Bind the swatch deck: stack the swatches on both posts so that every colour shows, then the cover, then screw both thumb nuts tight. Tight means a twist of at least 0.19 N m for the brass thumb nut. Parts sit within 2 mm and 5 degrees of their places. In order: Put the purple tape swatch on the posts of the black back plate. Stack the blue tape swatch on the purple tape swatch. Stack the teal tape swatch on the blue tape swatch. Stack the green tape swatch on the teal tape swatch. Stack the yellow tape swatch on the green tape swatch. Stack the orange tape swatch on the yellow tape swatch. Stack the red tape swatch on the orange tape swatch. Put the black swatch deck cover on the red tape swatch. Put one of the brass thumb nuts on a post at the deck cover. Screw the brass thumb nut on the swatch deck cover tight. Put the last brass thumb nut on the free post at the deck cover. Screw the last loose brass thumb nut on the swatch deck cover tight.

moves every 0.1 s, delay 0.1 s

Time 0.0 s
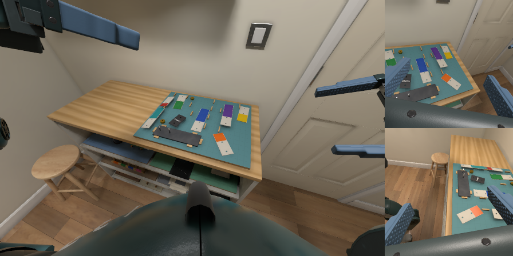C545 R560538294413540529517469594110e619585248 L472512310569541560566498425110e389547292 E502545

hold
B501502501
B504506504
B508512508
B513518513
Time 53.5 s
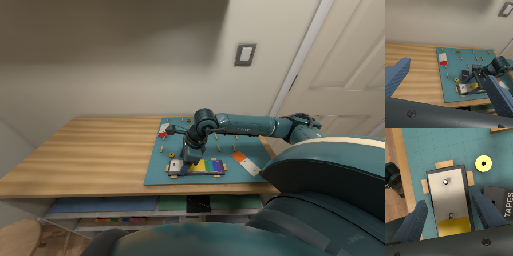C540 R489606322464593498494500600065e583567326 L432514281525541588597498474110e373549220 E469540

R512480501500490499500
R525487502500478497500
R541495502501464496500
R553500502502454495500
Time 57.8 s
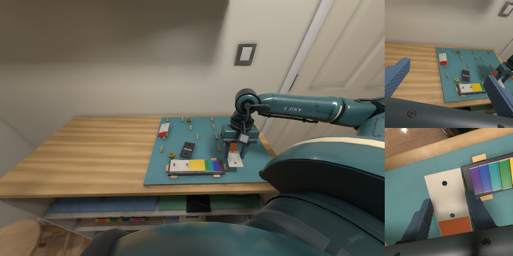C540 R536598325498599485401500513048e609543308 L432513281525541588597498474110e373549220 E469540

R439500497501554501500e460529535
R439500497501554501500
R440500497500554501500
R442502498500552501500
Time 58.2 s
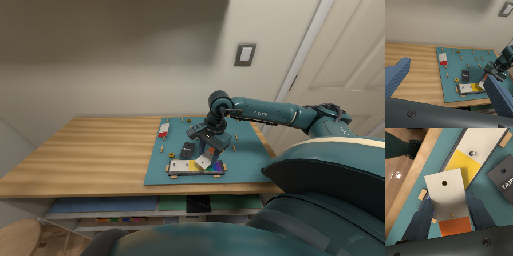C540 R510599324489599491437500577048e593557323 L432514281525541588597498474110e373549220 E469540

R446505498500548501500
R459507497500537501500
R474507498500525501500
R488504500501513501500
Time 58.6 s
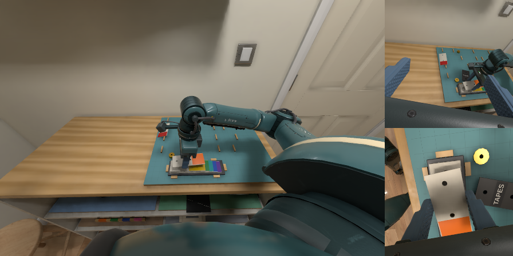C540 R491601322486599498492501600048e572566332 L432514281525541588597498474110e373549220 E469540

hold
R500500500500500500500
hold
R500500500
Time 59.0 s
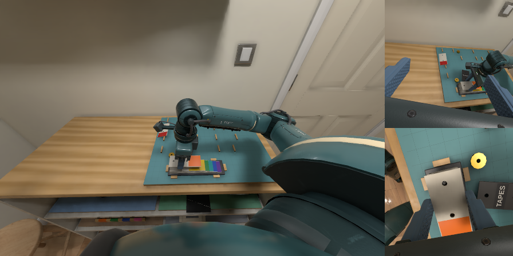C540 R489602323485599500499500600048e569568332 L432514281525541588597498474110e373549220 E469540

hold
R500502500
R500504499
R500505499
R500505500
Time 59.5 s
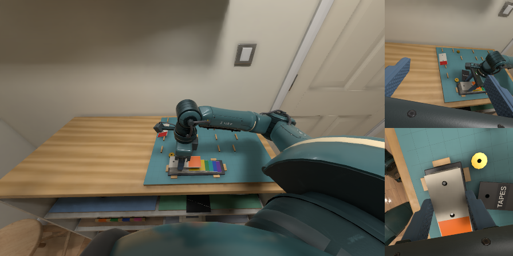C540 R489603322485599500499500600048e569568332 L432514281525541588597498474110e373549220 E469540

R500506500
R500506500
R500506500
R500505500
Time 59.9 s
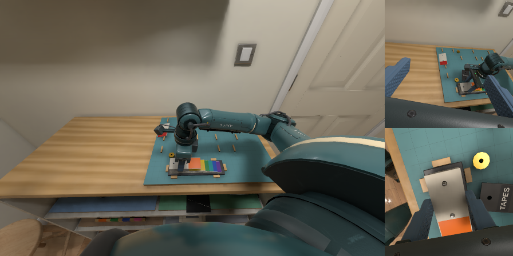C540 R489605322485599500499500600048e569569331 L432514281525541588597498474110e373549220 E469540

R500505500
R500505500
hold
R500504500
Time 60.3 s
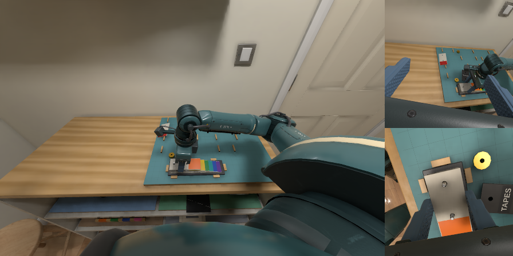C540 R489607322485599500499500600048e569569331 L432514281525541588597498474110e373549220 E469540

hold
hold
R500500500500500501514
R500500500500500501509
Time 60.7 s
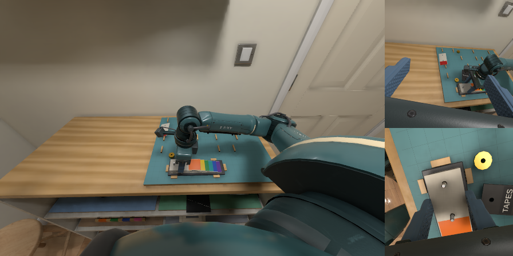C540 R489607322485599500499500600049e570570331 L432514281525541588597498474110e373549220 E469540

hold
hold
R500495500
R500485500
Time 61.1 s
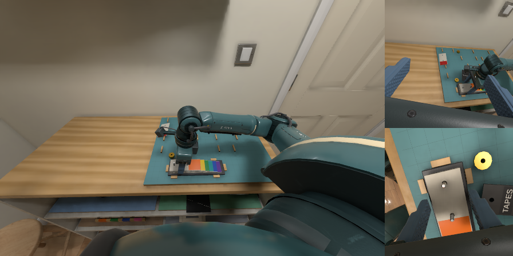C540 R489607322484599500499500600057e570570331 L432514281525541588597498474110e373549220 E469540

R498480504500502500500
R495482511500508501500
R490489523500517502500
R484494537501528503500
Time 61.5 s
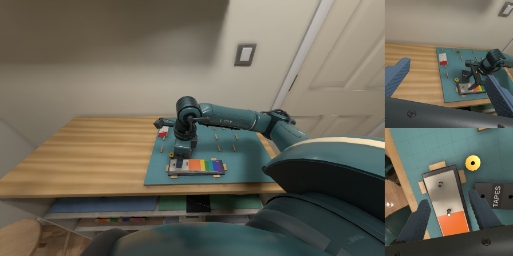C540 R488600325483599501506500600057e569567332 L432514281525541588597498474110e373549220 E469540

R479498548502535504500
R476500553504539505500
R476500555505541505500
R476499554505541504500
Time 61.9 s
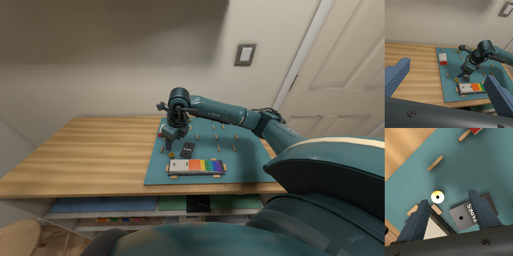C540 R479599345481597513554499584057e562568334 L432514281525541588597498474110e373549220 E469540

R476499555505541503500
R476499555506541503500
R477503554507540502500
R477508552507539501500
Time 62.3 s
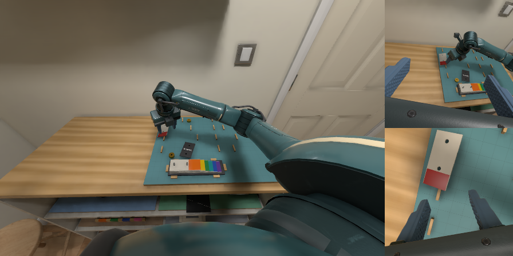C540 R469599367490595528592498540057e547567336 L432514281525541588597498474110e373549220 E469540

R481513544506533501500
R487514531505523500500
R493512517504513500500
R497506507
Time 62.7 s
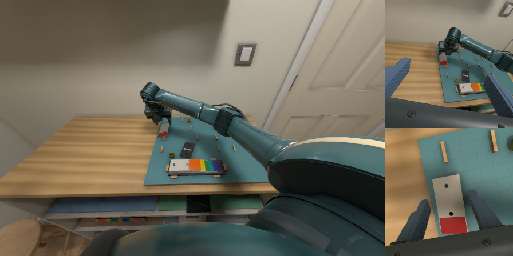C540 R462604383503594535600497500057e529565334 L432514281525541588597498474110e373549220 E469540

R499502502501501500500
hold
hold
R501509498
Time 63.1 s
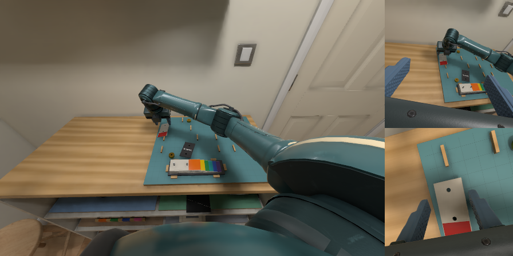C540 R462605384504593536600497497057e527565334 L432514281525541588597498474110e373549220 E469540

R501519496500501500500
R501521496
R500515498
R500508500
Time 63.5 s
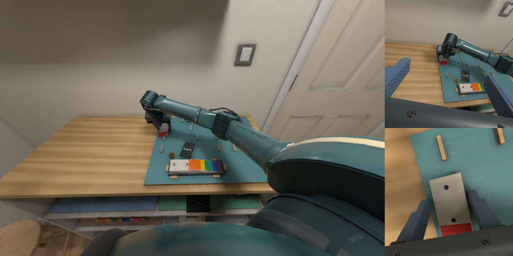C540 R462611383505593536600497496057e528568333 L432514281525541588597498474110e373549219 E469540

hold
hold
R501501500500500500478
hold
hold
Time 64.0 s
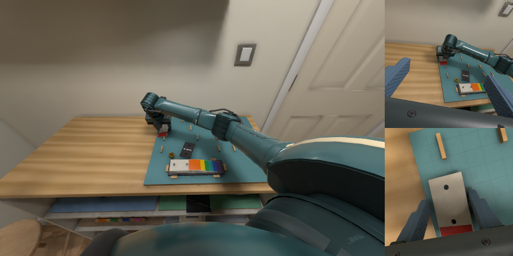C540 R462612383504593536600497496055e528569333 L432514281525541588597498474110e373549220 E469540

hold
hold
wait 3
R500491500
R501480499500499500500
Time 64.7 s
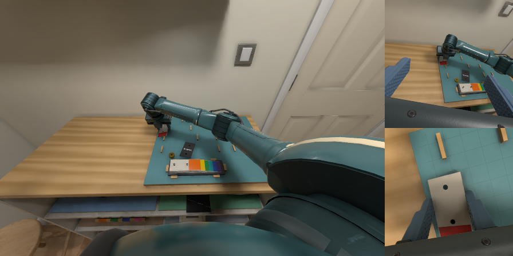C540 R462612383504593536600497496047e528569333 L432514281525541588597498474110e373549220 E469540

R502469493500494501500
R506467485500488501500
R511475471500478502500
R517486458499468502500
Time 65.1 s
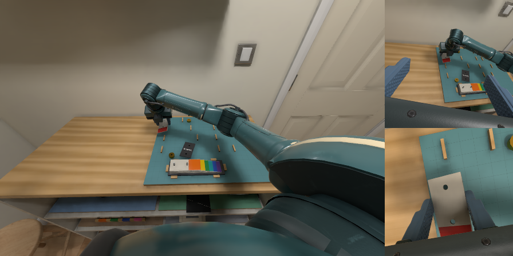C540 R464600378499593537600498508047e532566335 L432514281525541588596498474110e373549220 E469540

R521496450498462502500
R522498447497460502500
R522500445497459502500
R522500445497458502500
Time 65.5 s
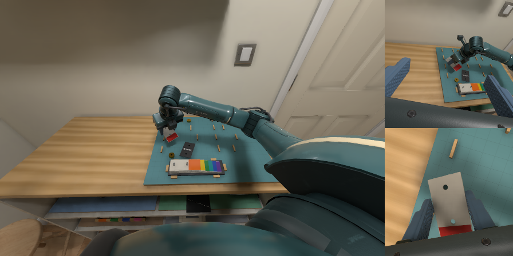C540 R472598358477593530582501558047e554568335 L432514281525541588596498474110e373549220 E469540

R521500445497458501500
R521501446497458501500
R521505447496459501500
R520509451496463500500
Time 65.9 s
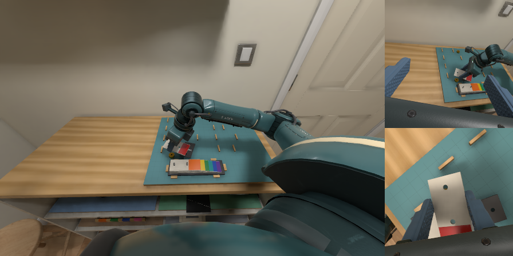C540 R481598336464593509535505593047e572567331 L432514281525541588596498474110e373549220 E469540

R515512462497471500500
R509512476498481500500
R504508488499491500500
R502502496499497500500
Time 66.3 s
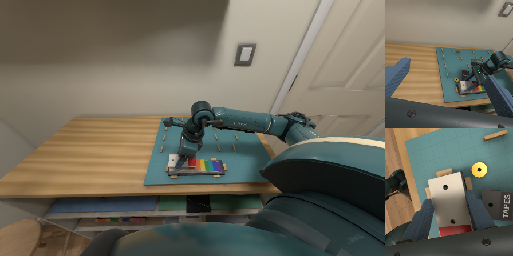C540 R487603323464593493500508600047e580567328 L432514281525541588596498474110e373549220 E469540

hold
hold
hold
R500501501
R500503501500500501500
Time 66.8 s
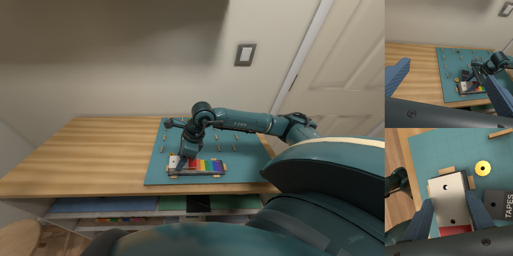C540 R487603322464593492499509600047e581567327 L432514281525541588597498474110e373549220 E469540

R501504500
R501504500
R500503500502500500500
R499504500504500500500
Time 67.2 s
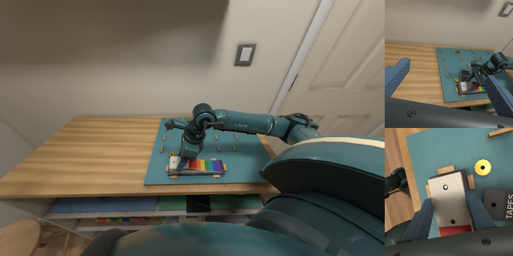C540 R487604322463592492499508600047e582567327 L432514281525541588597498474110e373549220 E469540

R500504500505500500500
R500504500504500500500
R500502500503500500500
hold
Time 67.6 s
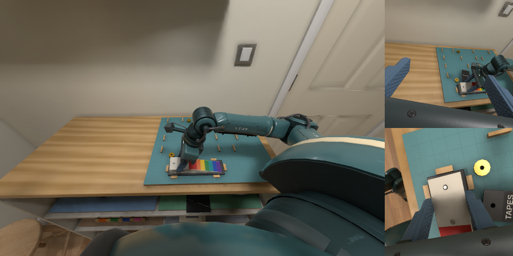C540 R487606322463593498499502600047e582568326 L432514281525541588597498474110e373549220 E469540

R500500500
hold
R500500500500500500518
hold
hold
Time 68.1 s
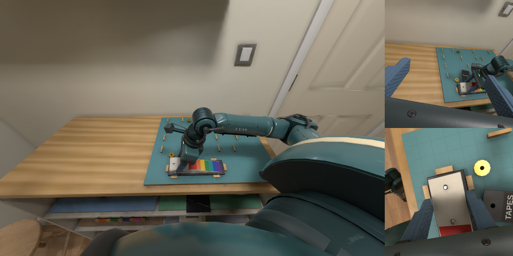C540 R487606322463593498499501600053e582568326 L432514281525541588597498474110e373549220 E469540

hold
R500498500
R500490500
R500482501500499500500
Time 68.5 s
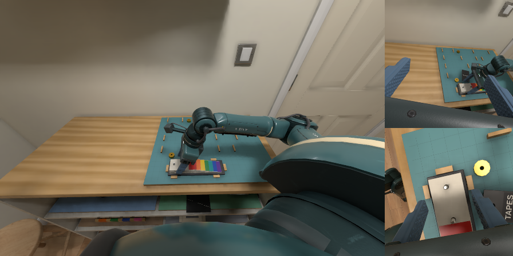C540 R487605322463593498499501600065e582568326 L432514281525541588597498474110e373549220 E469540

R501482505500493499500
R503488510500485498500
R505495518501472495500
R508500525503460493500
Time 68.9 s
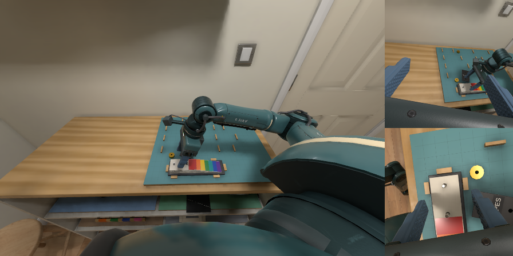C540 R488599325465593493484501599065e581565328 L432514281525541588597498474110e373549220 E469540

R509502529504452493500
R510502530505449494500
R510505530506450495500
R509508528506453495500
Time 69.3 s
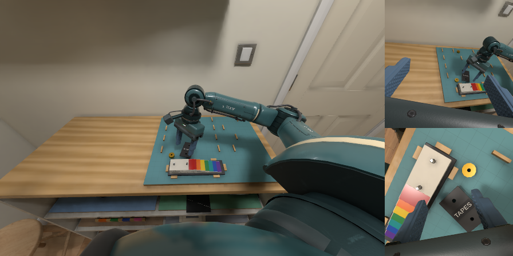C540 R492599337483597481425500567065e574563332 L432514281525541588597498474110e373549220 E469540

R506510522505464497500
R504510514504477499500
R503506507503489500500
R501502502501496500500
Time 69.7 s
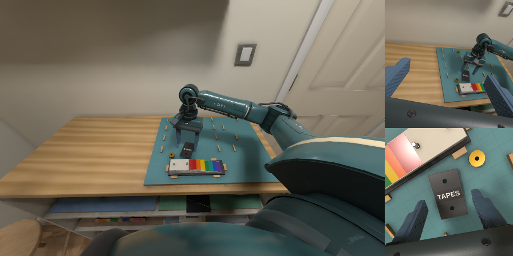C540 R494603345495598482404500527065e568563334 L432514281525541588597498474110e373549220 E469540

hold
hold
R500510499
R500520498501501500500
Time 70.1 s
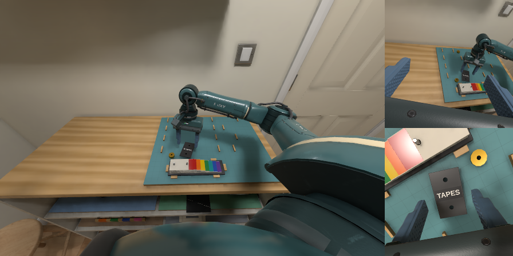C540 R494603345495598482403500526065e568563334 L432514281525541588597498474110e373549220 E469540

R500521498
R500515499
R500508499
hold
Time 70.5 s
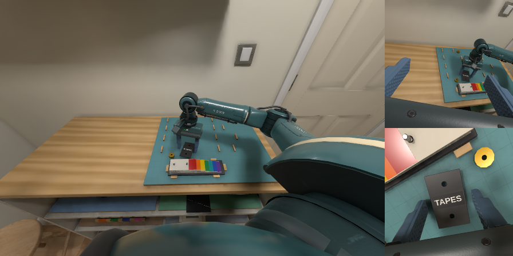C540 R494611345495598483404500527065e569565333 L432514281525541588597498474110e373549220 E469540

hold
hold
R500500501500500500470
hold
R500500500
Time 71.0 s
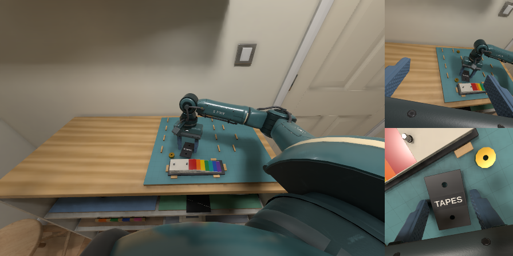C540 R494611345495598483404500527056e569566333 L432514281525541588597498474110e373549220 E469540

hold
hold
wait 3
R500490500
R500479500500502500500
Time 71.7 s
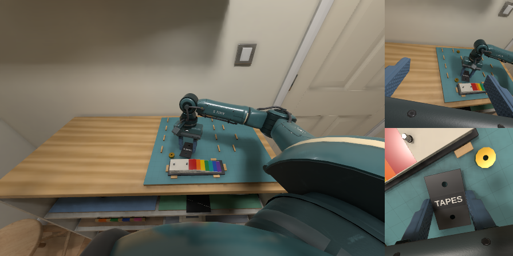C540 R494611344495598483404500527048e569566333 L432514281525541588597498474110e373549220 E469540

R499471496500507500500
R497471491500515500500
R495480483500528500500
R493491476500540500500
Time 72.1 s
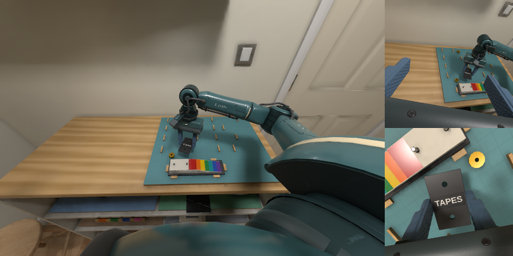C540 R494601343493598484407499537048e569563334 L432514281525541588597498474110e373549220 E469540

R492498471499547501500
R492500470499550501500
R492503470499550501500
R492506473500546501500
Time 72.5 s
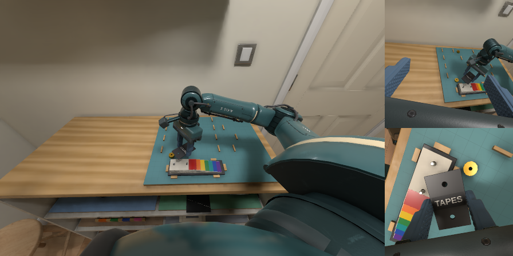C540 R491599332485598491446500584048e572564332 L432514281525541588597498474110e373549220 E469540

R494508479500535501500
R496508486499523501500
R498505493499512500500
hold
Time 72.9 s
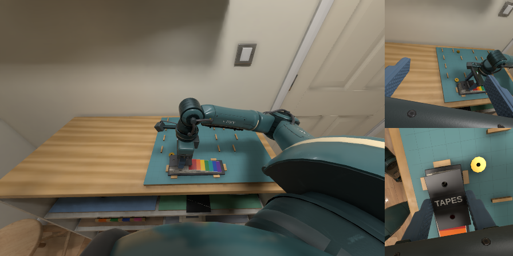C540 R489602323481598499495500600048e571567332 L432514281525541588597498474110e373549220 E469540

hold
hold
R501501501
R501503501
R501505500
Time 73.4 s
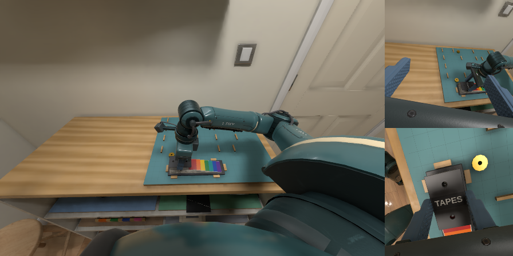C540 R488603322482598500498500600048e570568331 L432514281525541588597498474110e373549220 E469540

R500506500
R500505500
R500505500
R500504500
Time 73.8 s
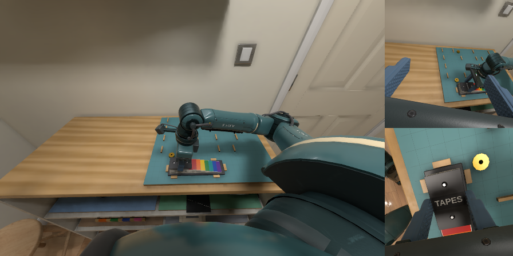C540 R489605322482598500498500600048e571569331 L432514281525541588597498474110e373549220 E469540

hold
hold
hold
R500500500500500499514
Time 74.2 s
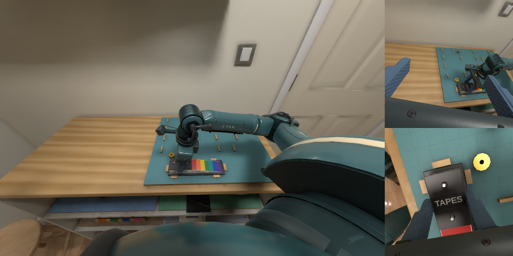C540 R489606322482598500498500600048e571569331 L432514281525541588597498474110e373549220 E469540

R500500500500500499509
hold
hold
R500495500
R500486500
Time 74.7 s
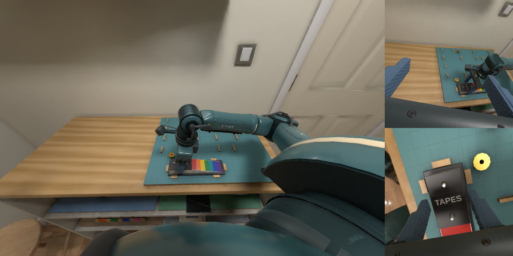C540 R489606322483598500498500600057e571569331 L432514281525541588597498474110e373549220 E469540

R499482501500497500500
R497486504501491499500
R494493508501481498500
R492498511501470496500
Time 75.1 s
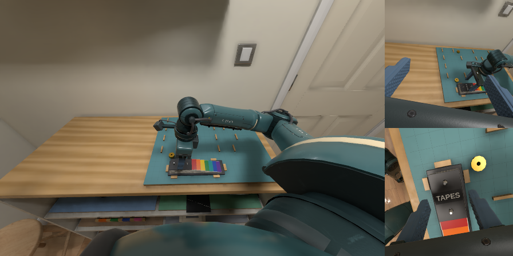C540 R488600323483599499493499600057e569567332 L432514281525541588597498474110e373549220 E469540

R490501514501461495500
R488501515502457494500
R488501516504455495500
R488500516504455496500
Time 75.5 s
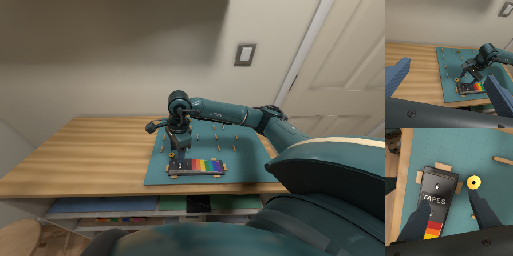C540 R484600328491599494445500584057e561565335 L432514281525541588597498474110e373549220 E469540

R489503516505456496500
R488508516505457497500
R490512513504463498500
R493513509503474499500
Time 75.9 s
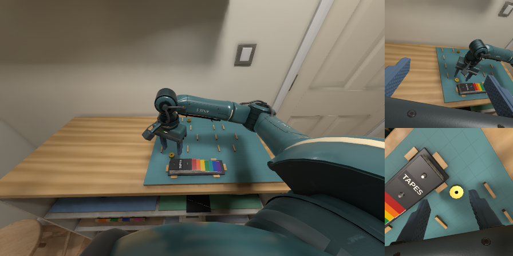C540 R479601335499600497406500535057e553562337 L432514281525541588597498474110e373549220 E469540

R496510505502485500500
R499505502
hold
hold
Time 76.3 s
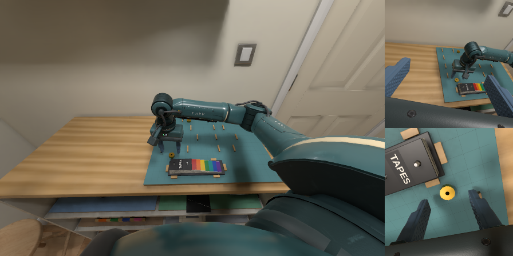C540 R477605337500600500400500510057e551563337 L432514281525541588597498474110e373549220 E469540

hold
R500505498500495500477
R501509497500491500500
R501512497500493500500
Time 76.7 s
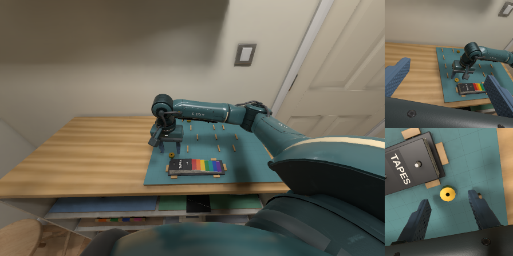C540 R477606337500600500400500506051e551563337 L432514281525541588597498474110e373549220 E469540

R501512499500497500500
R500513499
R500511500
R500507500
